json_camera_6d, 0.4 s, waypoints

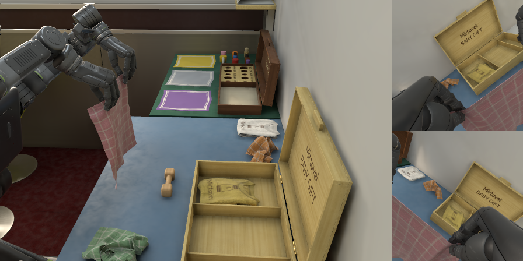R -248 -79 1071, 10 80 60, 99 -13 1, 0, tips 15 41 125, 22 51 126, 4 50 125, -13 47 122, -27 49 109. L -232 -166 1232, 7 94 32, -97 -1 25, 0, tips 15 -45 124, 21 -52 126, 3 -44 125, -13 -47 121, -28 -49 109. Base. Camera 1561, -1 -88 -47
{"right": {"position": [-0.248, -0.079, 1.071], "rotation": [-0.087, -0.591, 0.802, 0.992, -0.128, 0.013], "gripper": 0.000, "thumb": [0.015, 0.041, 0.125], "index": [0.022, 0.051, 0.126], "middle": [0.004, 0.050, 0.125], "ring": [-0.013, 0.047, 0.122], "little": [-0.027, 0.049, 0.109]}, "left": {"position": [-0.232, -0.166, 1.232], "rotation": [-0.242, 0.328, -0.913, -0.967, -0.009, 0.253], "gripper": 0.000, "thumb": [0.015, -0.045, 0.124], "index": [0.021, -0.052, 0.126], "middle": [0.003, -0.044, 0.125], "ring": [-0.013, -0.047, 0.121], "little": [-0.028, -0.049, 0.109]}, "base": [0.000, 0.000, 0.000]}

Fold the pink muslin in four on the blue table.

{"right": {"position": [-0.248, -0.078, 1.070], "rotation": [-0.087, -0.591, 0.802, 0.992, -0.129, 0.013], "gripper": 0.000, "thumb": [0.015, 0.046, 0.124], "index": [0.020, 0.045, 0.124], "middle": [0.004, 0.049, 0.125], "ring": [-0.013, 0.047, 0.122], "little": [-0.028, 0.050, 0.109]}, "left": {"position": [-0.232, -0.166, 1.232], "rotation": [-0.241, 0.328, -0.914, -0.968, -0.009, 0.252], "gripper": 0.000, "thumb": [0.020, -0.075, 0.107], "index": [0.019, -0.030, 0.116], "middle": [0.005, -0.038, 0.121], "ring": [-0.013, -0.047, 0.121], "little": [-0.028, -0.050, 0.109]}, "base": [0.000, 0.000, 0.000]}
